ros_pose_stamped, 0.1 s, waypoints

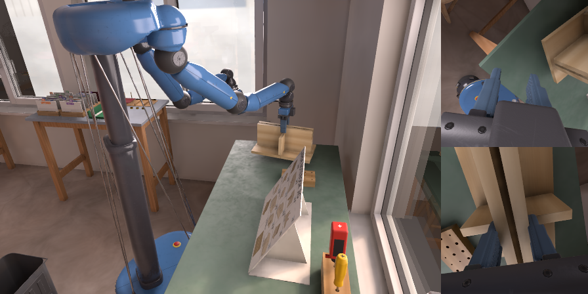R 669 -80 965, 2 4 -100, 78 62 4, 38. L 592 229 974, 16 -42 -89, -3 -91 42, 39. Base. Camera -248 -1307 1648, 37 81 -46, 90 -44 -6
right_pose: {position: {x: 0.6695, y: -0.0800, z: 0.9651}, orientation: {x: 0.434, y: 0.901, z: 0.023, w: 0.000}}
right_gripper: {position: 0.0380}
left_pose: {position: {x: 0.5920, y: 0.2292, z: 0.9736}, orientation: {x: 0.973, y: 0.004, z: 0.081, w: 0.215}}
left_gripper: {position: 0.0388}
base: {forward: 0.0000, left: 0.0000, turn_left: 0.000}

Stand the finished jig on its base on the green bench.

right_pose: {position: {x: 0.6696, y: -0.0876, z: 0.9310}, orientation: {x: 0.464, y: 0.886, z: 0.008, w: 0.005}}
right_gripper: {position: 0.0003}
left_pose: {position: {x: 0.5933, y: 0.2608, z: 1.0045}, orientation: {x: 0.994, y: -0.047, z: 0.103, w: -0.011}}
base: {forward: 0.0000, left: 0.0001, turn_left: 0.000}
